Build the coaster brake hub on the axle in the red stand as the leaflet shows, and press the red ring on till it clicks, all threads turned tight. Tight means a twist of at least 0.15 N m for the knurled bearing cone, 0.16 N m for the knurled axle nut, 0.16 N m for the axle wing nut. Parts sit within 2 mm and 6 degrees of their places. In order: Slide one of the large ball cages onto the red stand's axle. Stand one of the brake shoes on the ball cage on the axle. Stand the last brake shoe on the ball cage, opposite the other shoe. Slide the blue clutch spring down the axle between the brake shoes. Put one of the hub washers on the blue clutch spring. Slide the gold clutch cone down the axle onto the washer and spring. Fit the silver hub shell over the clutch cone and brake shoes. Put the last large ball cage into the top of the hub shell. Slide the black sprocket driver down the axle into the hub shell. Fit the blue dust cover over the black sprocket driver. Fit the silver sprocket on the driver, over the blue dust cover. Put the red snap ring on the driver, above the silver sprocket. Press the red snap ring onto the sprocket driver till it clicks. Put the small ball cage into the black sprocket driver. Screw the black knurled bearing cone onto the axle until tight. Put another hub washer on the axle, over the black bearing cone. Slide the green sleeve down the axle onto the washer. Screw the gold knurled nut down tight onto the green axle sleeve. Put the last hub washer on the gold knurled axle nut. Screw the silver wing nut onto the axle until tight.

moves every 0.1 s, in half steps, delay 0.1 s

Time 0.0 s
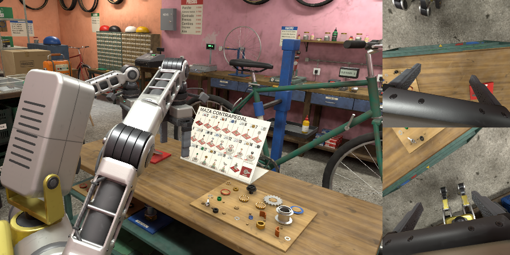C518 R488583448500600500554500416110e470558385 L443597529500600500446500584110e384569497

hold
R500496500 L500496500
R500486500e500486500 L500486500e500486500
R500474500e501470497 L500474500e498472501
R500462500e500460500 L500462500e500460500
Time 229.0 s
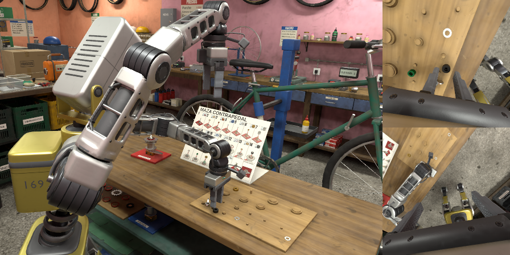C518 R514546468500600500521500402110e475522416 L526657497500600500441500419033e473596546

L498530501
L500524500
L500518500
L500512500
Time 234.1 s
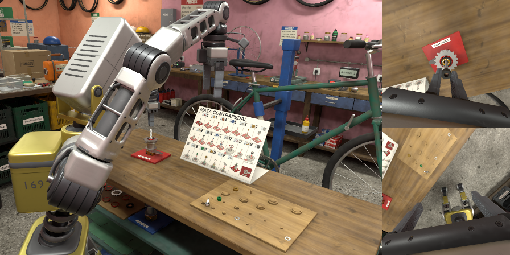C518 R514546468500600500521500402110e475522416 L449624630500600500464500593021e409582572

hold
L500504500500496500500
L500506500500490500500
L500508500498486501500
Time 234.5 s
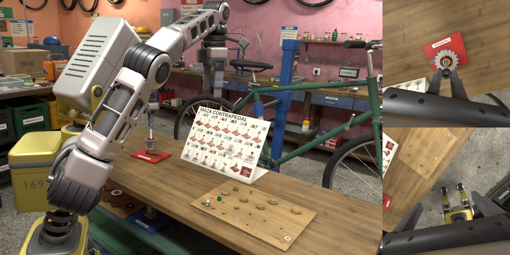C518 R514546468500600500521500402110e475522416 L449624630500600500462500593021e409582572

L499510498500486500500
L502510499500486500500
L500508500500490500500
L500510500
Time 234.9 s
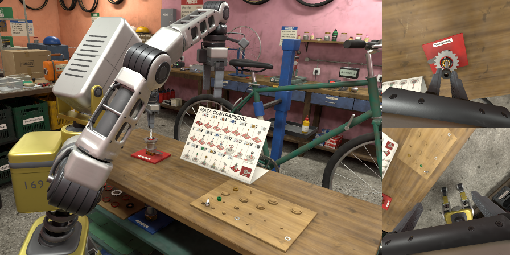C518 R514546468500600500521500402110e475522416 L449626630500600500452500588021e408582572

L500518500500496500500
L500528500499492498500
L502538499499488498500
L500544500500486500500
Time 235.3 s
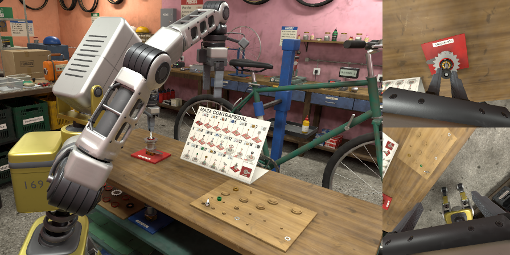C518 R514546468500600500521500402110e475522416 L449632630500600500447500585021e407582572

L499544498500486500500
L499534498500490500500
L502520499
L502508499
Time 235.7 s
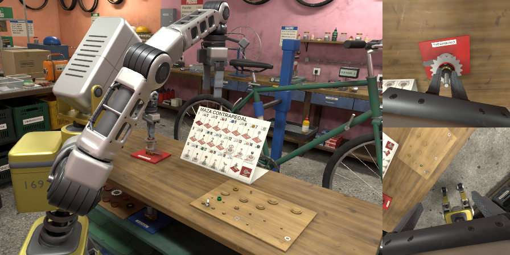C518 R514546468500600500521500402110e475522416 L449639630500600500441500581021e407583571

hold
hold
L501502497500544500500
L501502497500586500500
L501502497498604501500
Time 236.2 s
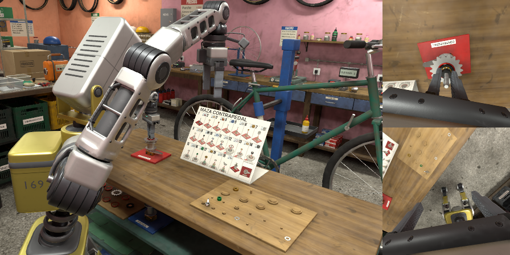C518 R514546468500600500521500402110e475522416 L449640630500600500460500592021e407583571

L501502497498606501500
L502502499500606500500
L502502499500606500500
L502502499500606500500
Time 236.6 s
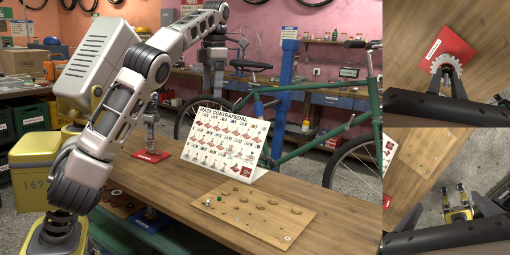C518 R514546468500600500521500402110e475522416 L449640630500600500526500597021e407583571

L502502499500606500500
L502502499500606500500
L502502499500606500500
L502502499500606500500
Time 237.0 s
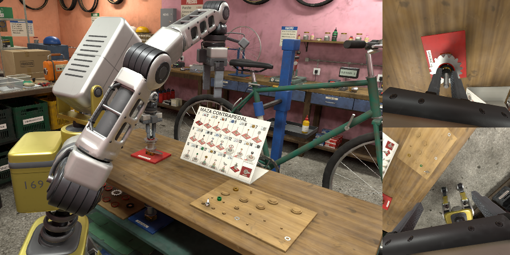C518 R514546468500600500521500402110e475522416 L449640630500600500591500542021e407583571

L502502499500606500500
L502502499500606500500
L503502501500606500500
L503502501500606500500
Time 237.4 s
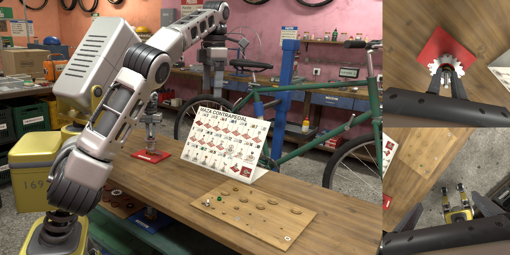C518 R514546468500600500521500402110e475522416 L449640630500600500594500466021e407583572

L503502501500606500500
L503502501500606500500
L503502501500606500500
L504502499500606500500
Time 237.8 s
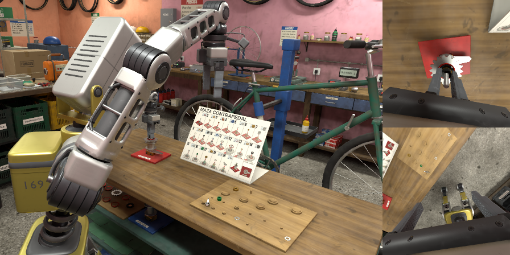C518 R514546468500600500521500402110e475522416 L449640630500600500552500414021e407583572

L504502499500606500500
L503502498500608500500
L503502498500608500500
L503502498499606498500
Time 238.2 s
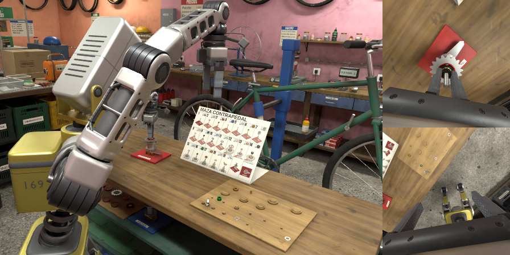C518 R514546468500600500521500402110e475522416 L449640630500600500476500403021e407583572

L503502498499606498500
L503502498500606500500
L503502498500606500500
L503502498500606500500
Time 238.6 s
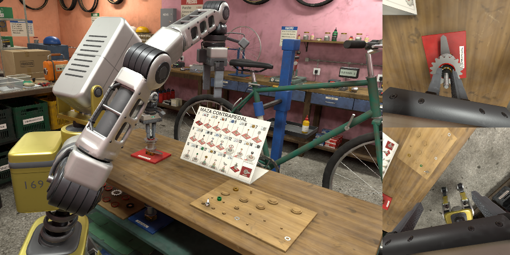C518 R514546468500600500521500402110e475522416 L449640630500600500415500447021e407583572

L503502498497604499500
L502502496498590501500
L502502496500572500500
L502502496500552500500
